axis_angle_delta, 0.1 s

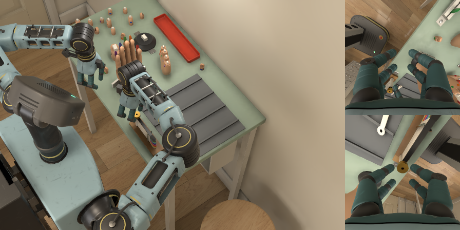R 365 169 866, -4 7 -100, -87 -49 0, 31, tips 19 -24 131, 19 24 131, -19 23 131, -19 -23 131. L 319 335 900, 0 0 -100, 84 54 0, 23, tips 19 20 131, 19 -20 131, -19 -20 131, -19 19 131. Base. Camera -35 -615 2227, 31 43 -85, 80 -59 -1

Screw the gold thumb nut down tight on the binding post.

right position: -0.2 -0.2 -0.1; rotation: 0.02 0.01 1.00 9.7; gripper: 3.1; thumb: 0.0 0.0 0.0; index: 0.0 0.0 0.0; middle: 0.0 0.0 0.0; ring: 0.0 0.0 0.0
left position: 0.0 0.0 0.0; thumb: 0.0 0.0 0.0; index: 0.0 0.0 0.0; middle: 0.0 0.1 0.0; ring: 0.0 0.0 0.0
base: 0.0 0.0 0.0
